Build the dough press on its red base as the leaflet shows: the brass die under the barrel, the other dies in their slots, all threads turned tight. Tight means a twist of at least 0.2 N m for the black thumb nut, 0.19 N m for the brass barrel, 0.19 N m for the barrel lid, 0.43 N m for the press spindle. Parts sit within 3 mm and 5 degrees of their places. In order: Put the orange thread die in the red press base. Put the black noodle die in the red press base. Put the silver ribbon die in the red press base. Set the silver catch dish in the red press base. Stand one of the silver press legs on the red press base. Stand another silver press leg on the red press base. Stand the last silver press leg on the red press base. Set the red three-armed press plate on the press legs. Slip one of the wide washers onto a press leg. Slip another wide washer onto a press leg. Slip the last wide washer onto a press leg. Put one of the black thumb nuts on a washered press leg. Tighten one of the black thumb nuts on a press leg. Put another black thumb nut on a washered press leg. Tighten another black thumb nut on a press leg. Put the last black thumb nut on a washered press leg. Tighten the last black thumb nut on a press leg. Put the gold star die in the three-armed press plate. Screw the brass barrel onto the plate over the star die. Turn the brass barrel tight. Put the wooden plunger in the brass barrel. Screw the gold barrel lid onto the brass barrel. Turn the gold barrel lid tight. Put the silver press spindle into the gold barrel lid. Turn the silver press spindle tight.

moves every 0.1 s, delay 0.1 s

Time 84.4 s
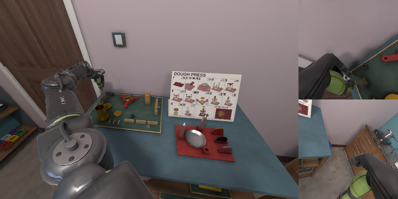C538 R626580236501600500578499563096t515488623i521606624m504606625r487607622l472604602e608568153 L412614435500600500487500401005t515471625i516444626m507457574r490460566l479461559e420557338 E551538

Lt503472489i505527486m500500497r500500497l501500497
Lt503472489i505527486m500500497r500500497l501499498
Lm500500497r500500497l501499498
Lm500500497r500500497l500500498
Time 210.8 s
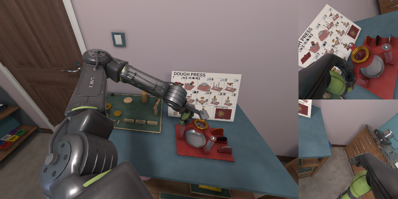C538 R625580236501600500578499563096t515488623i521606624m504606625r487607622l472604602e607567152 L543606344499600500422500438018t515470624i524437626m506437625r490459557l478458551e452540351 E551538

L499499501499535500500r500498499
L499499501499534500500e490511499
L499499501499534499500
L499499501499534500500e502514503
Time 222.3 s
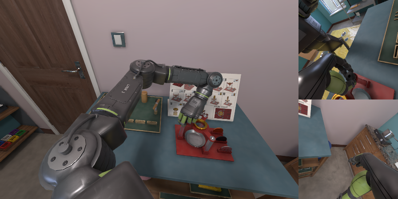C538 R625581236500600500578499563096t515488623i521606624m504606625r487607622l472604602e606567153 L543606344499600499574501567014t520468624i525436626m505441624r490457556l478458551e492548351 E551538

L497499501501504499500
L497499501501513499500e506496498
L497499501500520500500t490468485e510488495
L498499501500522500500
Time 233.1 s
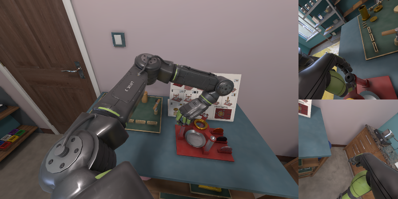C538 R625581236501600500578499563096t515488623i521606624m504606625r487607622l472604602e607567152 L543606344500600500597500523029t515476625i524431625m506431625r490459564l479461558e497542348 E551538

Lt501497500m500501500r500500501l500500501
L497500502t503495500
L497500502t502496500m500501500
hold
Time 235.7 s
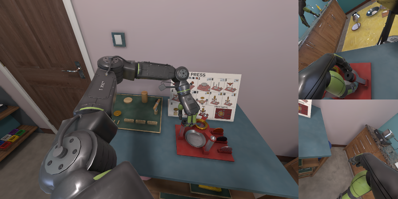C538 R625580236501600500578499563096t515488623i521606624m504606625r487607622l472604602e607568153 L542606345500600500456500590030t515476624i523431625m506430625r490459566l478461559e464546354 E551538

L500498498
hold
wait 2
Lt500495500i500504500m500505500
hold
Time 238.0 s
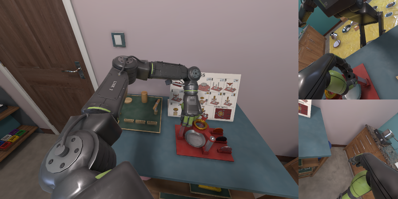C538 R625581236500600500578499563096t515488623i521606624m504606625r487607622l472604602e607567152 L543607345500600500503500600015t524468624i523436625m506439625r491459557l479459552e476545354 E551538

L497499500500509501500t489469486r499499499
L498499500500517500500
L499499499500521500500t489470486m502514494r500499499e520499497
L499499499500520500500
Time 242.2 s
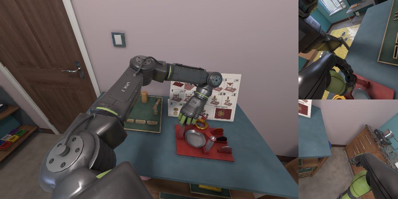C538 R625580236501600500578499563096t515488623i521606624m504606625r487607622l472604602e607567153 L543606344500600500574500567018t515471625i524438625m506437626r490459565l478461558e493544351 E551538

L499499499500510500500t503473490m500513494r500500497
L499499499500517500500i498513495r500500497l501499498e510495496
L499499499500520500500t502472489l501499498
L499498499500521500500t501469487i498515494m499514493r500500497l500500498
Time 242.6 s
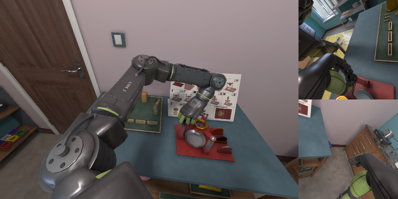C538 R625580236501600500578499563096t515488623i521606624m504606625r487607622l472604602e607567152 L543606344500600500585500553017t518470625i524438625m507438625r490460561l479460555e495543350 E551538

L499499500500522500500t499466485i497517494m499516493l500500498
L498499500500520500500t497465484i497518493r500499497l500500498
L498498500500512500500l500499498
L499498500500505500500t494466485r500499498
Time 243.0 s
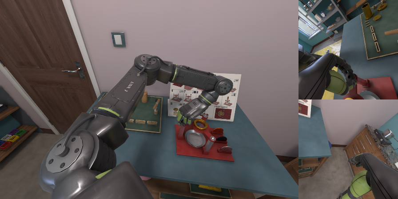C538 R625580236500600500578499563096t515488623i521606624m504606625r487607622l472604602e607567153 L543606344500600500597500526015t522469624i523438625m506439625r490459558l479460553e497543349 E551538

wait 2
Lt492466484r499499499l500499499
hold
L499499502t491466484
hold
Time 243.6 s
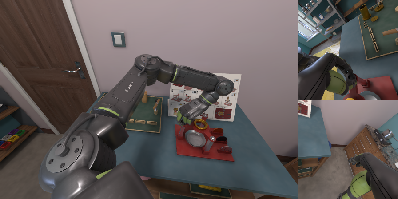C538 R625580236500600500578499563096t515488623i521606624m504606625r487607622l472604602e607567153 L543606344499600500597501524015t522469624i523437625m506439625r490458556l478458551e497543349 E551538

Lt490466484r500499499
hold
Lt489466484
Lt491471488i498515495m500513494
Lt495488496i499507498m500506498
Lt501501500i500499500m500499500
Lt500503500i500497500m500498500
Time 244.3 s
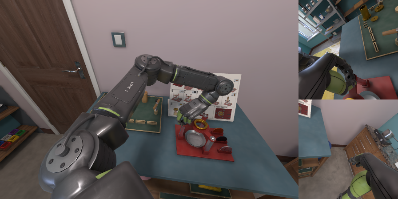C538 R625580236500600500578499563096t515488623i521606624m504606625r487607622l472604602e607567153 L543606344499600500597501524016t521469624i524437626m506438625r490457556l478458551e497543349 E551538

L499499501500500499500t500504500i500495500m500496500
L499499500500490499500t497507500i500493500m500494500r500502504l500501503
L499499500500478500500t496505500i500496500m500494499r500501504e497500501
L498500500500463500500t495503500m500497500r500503504l501502506
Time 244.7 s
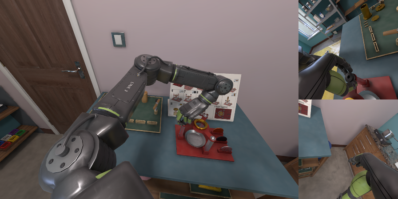C538 R625581236500600500578499563096t515488623i521606624m504606625r487607622l472604602e607567153 L543606345500600500595500530026t521473624i524432626m506433626r490458556l478458551e497543349 E551538

L498499501500451500500r500501505l500501503
L498499501500445500500t498500500r500500504l500500503e473505509
L497499501500443500500m500501500r500500504l500500502
L497499500500443499500t499499500e455499508
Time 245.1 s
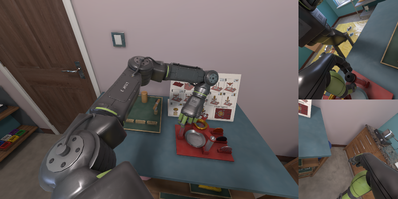C538 R625581236500600500578500563096t515488623i521606624m504606625r487607622l472604602e607567152 L543606345499600500555500584031t516476624i524430626m506430626r490460563l478460556e489545352 E551538

L498499499500444499500r500500502
L498498499500451499500l501500501
L499498499500461499500e462498500
L499499499500476499500
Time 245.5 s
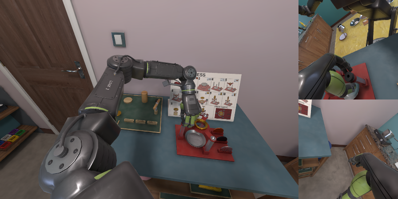C538 R625580236501600500578499563096t515488623i521606624m504606625r487607622l472604602e607567152 L543606345499600500477499597030t515476624i524430626m506431626r490460565l478460558e470545354 E551538

Ll500501501
hold
L500499500500500500500
hold
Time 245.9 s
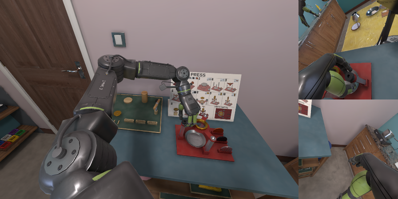C538 R625581236501600500578499563096t515488623i521606624m504606625r487607622l472604602e607568153 L543606345500600500457500590030t515476624i524430626m506431626r490460566l479461559e464544354 E551538

Lt500496500i500504500m500504500
Lt500495500i500506500m500506500
Lt500495500i500506500
Lt500495500i500501500m500500499
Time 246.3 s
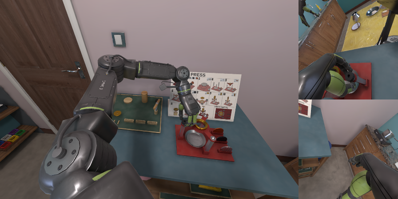C538 R625580236501600500578499563096t515488623i521606624m504606625r487607622l472604602e607568153 L543606345500600500456500590024t515473624i524433626m506433626r490460566l478461560e464544354 E551538

Lt500496500
Lt501492497i499507498m500507497
Lt502480492i498515495m500515495r500500497l501499498
Lt503473489i498519494m499518494
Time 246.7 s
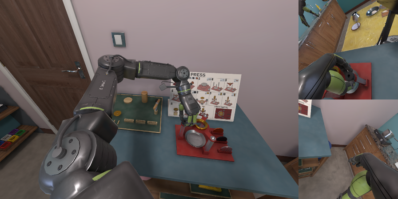C538 R625580236501600500578499563096t515488623i521606624m504606625r487607622l472604602e607568153 L543606345500600500456500590019t515469624i524434626m506434625r490460566l478461560e464544354 E551538

L499499499500501500500t503470487i497518494m499518493r500500497l501500497
L499499500500507500500t503469486i497518494r500500497l501500498
L499499500500516500500t503468486i497517494l500500498
L499499500500520500500r500500497l500500498
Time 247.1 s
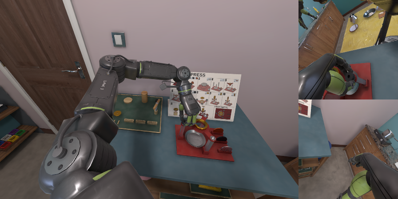C538 R625580236501600500578499563096t515488623i521606624m504606625r487607622l472604602e607568153 L543606345500600500463500593017t517468624i524436625m505436625r490460562l479461556e466545354 E551538

L499499500500521500500
L498499500500522500500t499469486r500499497l500499498
L498499500500522500500e521497498
L497499500500515500500t495469486i497519493m500513494r500499498l500499498
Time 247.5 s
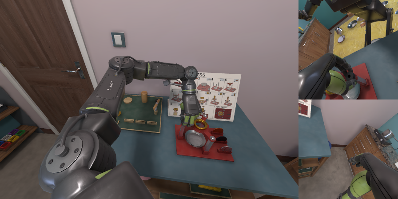C538 R625581236500600500578500563096t515488623i521606624m504606625r487607622l472604602e607567153 L543606345500600500495500600015t522468624i524436626m505439625r490459559l479460554e473546354 E551538

Lt492469486r500499498l500499498
hold
Lt490470486i498520492r500499499
hold
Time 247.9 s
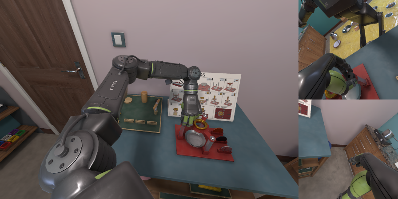C538 R625580236500600500578499563096t515488623i521606624m504606625r487607622l472604602e607567153 L543606345500600500503500600015t523468624i523435626m504440625r490458557l478459552e477545354 E551538

L497499501500508500500t489470486r499499499
L497499500500517500500
L498499500501521500500t488470486i497520493
L499499500501522501500
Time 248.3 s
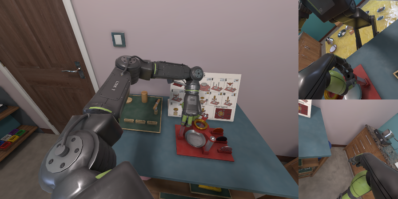C538 R625580236501600500578499563096t515488623i521606624m504606625r487607622l472604602e607567152 L543606345501600500519500598014t521467623i525436625m504439625r490457556l478459551e479545354 E551538

L498499500500523501500
L497499500500522500500e517497496
L496499500500515500500
L496499500t491471486i497522492l500500499
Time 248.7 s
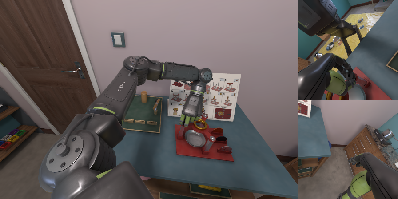C538 R625581236500600500578500563096t515488623i521606624m504606625r487607622l472604602e606568153 L543606345500600499547500588014t519467623i524434626m504441624r489457556l478459551e486545352 E551538

hold
Lt489471486m502509495
L496499500501502500500
L496499500501509500500
L496499501500517500500t488471486i496521492
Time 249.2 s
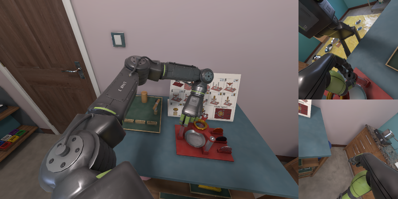C538 R625581236500600500578500563096t515488623i521606624m504606625r487607622l472604602e606567152 L543606345500600500549500587014t520467623i525435626m504441624r489457556l478459551e487545352 E551538

L495499501500521501500
L495499501501522501500
L496499501501515500500t502477490i495525490m501505498
L498499504t515482493i496519493m500510496
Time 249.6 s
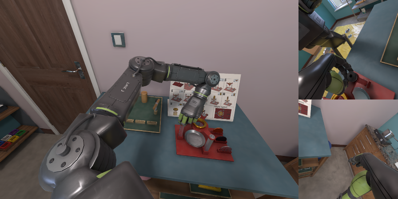C538 R625581236500600500578499563096t515488623i521606624m504606625r487607622l472604602e606567153 L543606344499600499571501571000t503454617i525438625m506445622r489457556l478459551e492545351 E551538

Lt514488496m499512495
Lt514488496i497516494m498513494
L500499506501500500500t512488495i497517493m498514493
Lt510495499i499513495m499511495r500500502l501500501
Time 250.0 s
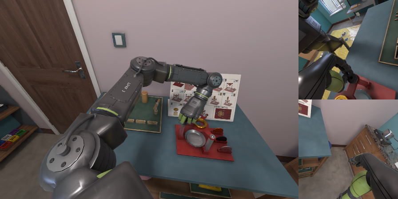C538 R625581236501600500578499563096t515488623i521606624m504606625r487607622l472604602e607568154 L543606344499600499574501567000t504446616i523441625m507442624r489457556l478459551e493545352 E551538

Lt509512505i501502498m499500498r501503503l501501503
Lt508526508i501492500m500491500r500502506l501502507
Lt508529508i500490500m500489500r500502508l500502505
Lt509534509i500490501m500492501
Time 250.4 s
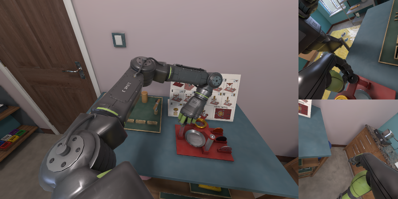C538 R625581236501600500578499563096t515488623i521606624m504606625r487607622l472604602e607568154 L543606344499600499575501566000t505447615i524439624m507439624r490460559l478460554e493545352 E551538

Lt508533508i500496501r500500504l500500502
Lt511534507l501500502
Lt514538506i500499500m500499500
L501493508t516546504i500494500m500494500l501500501e500494499
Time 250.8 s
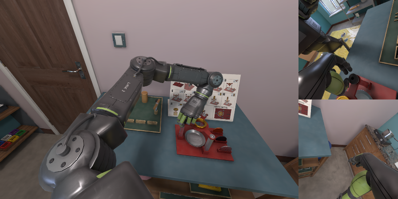C538 R625581237501600501578499563096t515488623i521606624m504606625r487607622l472604602e608568154 L543605344499600499575501566013t505459619i524430626m507431625r490460566l478461558e493545352 E551538

L502480509501496499500t519549503l500500501e499486498
L500465505500488500500t509513500i500496500
L498453502500479500500t497486501
L496447503500469500500t493479501
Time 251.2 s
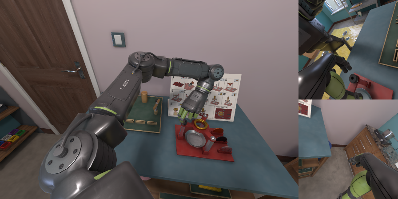C538 R625581236500600500578500563096t515488623i521606624m504606625r487607622l472604602e607568152 L543597345500600500570500572064t523504623i524425626m507425625r490460566l478461559e491540350 E551538

L494448508500462500500t494485500e477481500
L494451514500459500500e474481499
L493455520500457500500e473485500
L491462526500457500500e471488499
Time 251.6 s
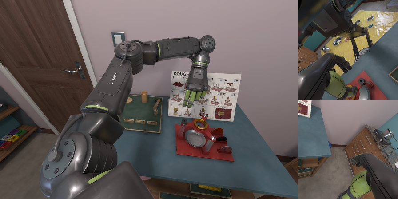C538 R625580236501600500578499563096t515488623i521606624m504606625r487607622l472604602e607567153 L542574349500600500523500597043t515483625i524424626m507425625r490460566l478461559e482532351 E551538

L488467531500457500500t500499500
L486474534501457500500
L486482537501457500500
L485490540500457500500e472499498
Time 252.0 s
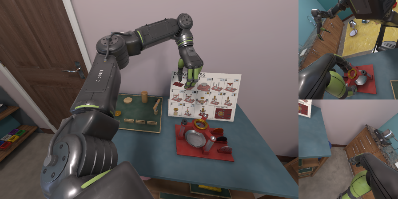C538 R625581236500600500578500563096t515488623i521606624m504606625r487607622l472604602e607568152 L537560362500600500458500591042t515482625i524424626m507425625r490460566l478461559e469528350 E551538

L484497542500457500500e472500497
L484503542501458500500e473504498
L485509542501457500500e473507498
L485515542501457500500e474512498
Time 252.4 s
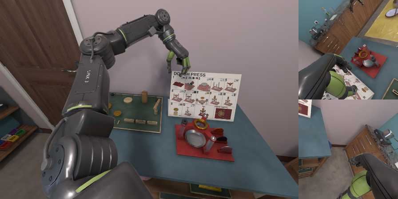C538 R625580236501600500578499563096t515488623i521606624m504606625r487607622l472604602e607567153 L531558381499600499411500546042t515482625i524424626m507425625r490460566l478461559e457529349 E551538

L485520541501458500500e478514499
L485525539502458500500e481514500
L486529538502460500500e484517500
L487534535501467500500e492515502
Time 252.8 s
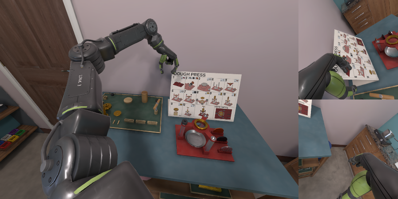C538 R625580236501600500578499563096t515488623i521606624m504606625r487607622l472604602e607568152 L524567399500600499402500482042t515482625i524424626m507425625r490460566l478461559e447534349 E551538

L489538532501476500500e499513503
L490541528501487501500e504517505
L491544525501496501500e509516506
L492547521
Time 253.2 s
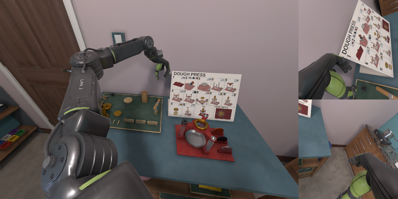C538 R625580236501600500578499563096t515488623i521606624m504606625r487607622l472604602e607568153 L519584414500600499415500447042t515482625i524424626m507425625r490460566l478461559e446541350 E551538

L493548517
L494548514
L495549511
L497549507
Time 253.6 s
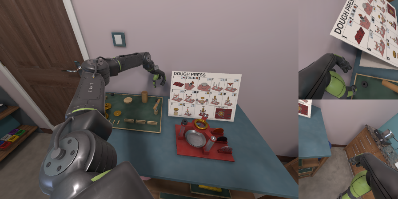C538 R625580236501600500578499563096t515488623i521606624m504606625r487607622l472604602e607567152 L516605423500600499415499447042t515482625i524424626m507425625r490460566l478461559e451549352 E551538

L498548504e513519503
L498541502e512516502
L499531500
L499517499
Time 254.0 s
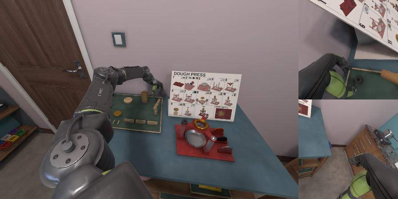C538 R625580236501600500578499563096t515488623i521606624m504606625r487607622l472604602e607567152 L515626426500600499415499447042t515482625i524424626m507425625r490460566l478461559e456557354 E551538

hold
hold
hold
hold
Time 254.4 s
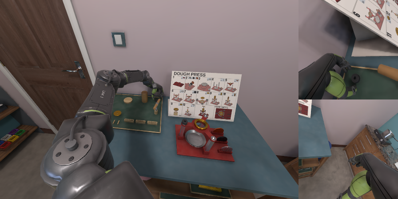C538 R625580236501600500578499563096t515488623i521606624m504606625r487607622l472604602e607567152 L515631426500600500415500447042t515482625i524424626m507425625r490460566l478461559e457559354 E551538

hold
L501498498
hold
hold
L500506498t500496500i500504500m500504500
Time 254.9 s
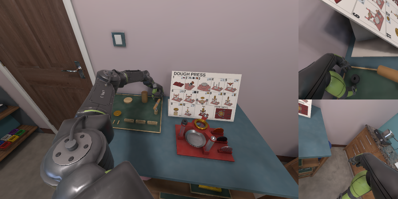C538 R625580236501600500578499563096t515488623i521606624m504606625r487607622l472604602e607567152 L515630426500600500415500447042t515482625i524424626m507425625r490460566l478461559e457559354 E551538

L500513498t500495500i500506500m500505500
L500516498t500495500i500506500m500505500
L500514499t500495500i500506500m500505500
L500508499t500495500i500506500m500505500
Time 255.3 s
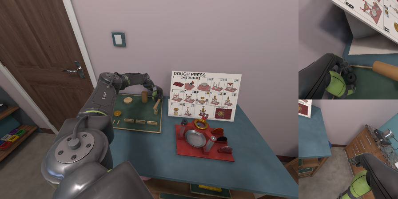C538 R625580236501600500578499563096t515488623i521606624m504606625r487607622l472604602e607567152 L516636426500600500415500447032t515477625i524430626m507430625r490460566l478461559e458562354 E551538

Lt500495500i500506500m500505500
Lt500495500i500506500m500505500
Lt500495500i500506500m500505500
Lt500499500i500502500m500501500
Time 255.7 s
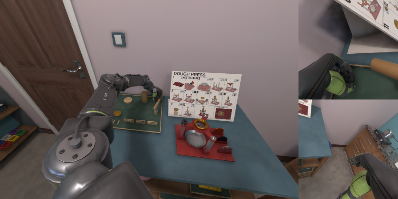C538 R625580236501600500578499563096t515488623i521606624m504606625r487607622l472604602e607567152 L516638426500600500415500447021t515473625i524437626m507436626r490460566l478461559e459563354 E551538

Lt500492498i499504499m500502499r500500499
Lt501485495i499506497m499505497r500500497l501500497
Lt501481494i499509497m499508497
Li499509497m499508497r500500497
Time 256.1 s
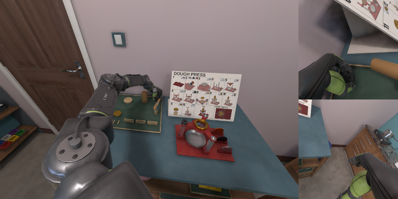C538 R625580236501600500578499563096t515488623i521606624m504606625r487607622l472604602e607567152 L516638426500600500415500447019t515471624i524438626m506436625r490460564l479461558e459563354 E551538

Li498510497m500509497r500500497l501499498
L500496499t502483495l501499498
L500484499500499500500r500500497l500499498
L500471498500496500500
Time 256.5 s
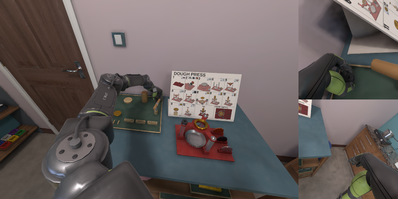C538 R625580236501600500578499563096t515488623i521606624m504606625r487607622l472604602e607567152 L516637426500600500415500447018t515470624i524438626m506436625r490460561l479460555e459563354 E551538

Re500500500 L501458496500488500500r500499497l500500498e484470498
L503451493500480500500e483461495
L505453490500477500500r500499498l500499498e486467495
L506458487500476500500e488478495
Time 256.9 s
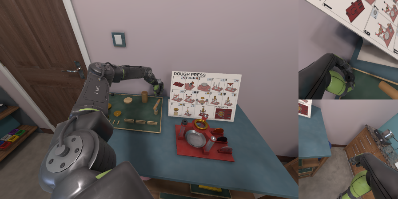C538 R625580236501600500578499563096t515488623i521606624m504606625r487607622l472604602e607568152 L517619424500600500428500430018t515470624i524438626m506437625r490459558l479460553e453551353 E551538

L508458484500473500500e491485496
L511458479500470500500m500509496r500499499l500499499e496491498
L515459474500468500500e504494500
L518462468500465500500
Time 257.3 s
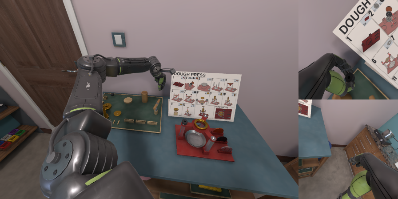C538 R625580236501600500578499563096t515488623i521606624m504606625r487607622l472604602e607568153 L521602416500600500463500407018t515470624i524438626m506437625r490459557l478458552e448544351 E551538

L520467463500464500500r499499499
L522473459500465500500
L524480455499465501500
L525485453499465501500e549479498
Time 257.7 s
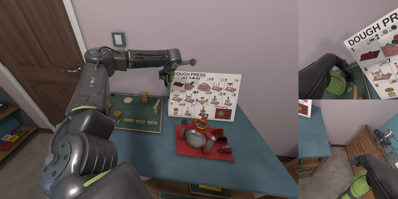C538 R625580236501600500578499563096t515488623i521606624m504606625r487607622l472604602e607568153 L529589400501600501516501401018t515471624i524438626m506437625r490458556l478458551e457538352 E551538

L525490453499467501500e551479494
L525493452498468501500e552484492
L525496451498470500500e550491491
L525499451498472500500e548491487
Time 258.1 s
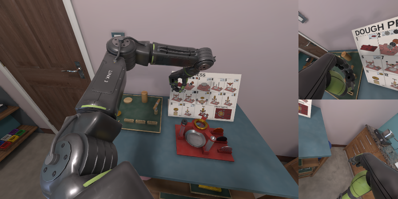C538 R625580236501600500578499563096t515488623i521606624m504606625r487607622l472604602e607568153 L540584380500600501561501421018t515471624i524438626m506437625r489458556l478458551e477529350 E551538

L524502452498478501500e544490484
L525503451e538486481
L524505451499497500500e532488482
L523506452e531491481
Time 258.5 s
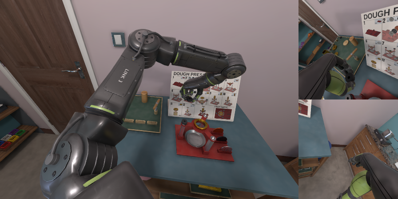C538 R625581236501600500578499563096t515488623i521606624m504606625r487607622l472604602e607568153 L551585360500600501579501438018t515471624i524438626m506437625r489458556l478458551e495524343 E551538

L523508454e532493479
L524510454e532498479
L523512455e531504481
L522514456e531508481
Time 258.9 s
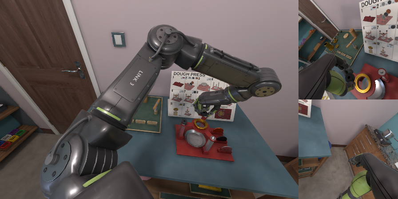C538 R625580236501600500578499563096t515488623i521606624m504606625r487607622l472604602e607568153 L562589339500600501579501439018t515471624i524438626m506437625r489458556l478458551e509521335 E551538

L518516463e527510483
L513517473e520511488
L507513484e513510493
L501506494e505504497
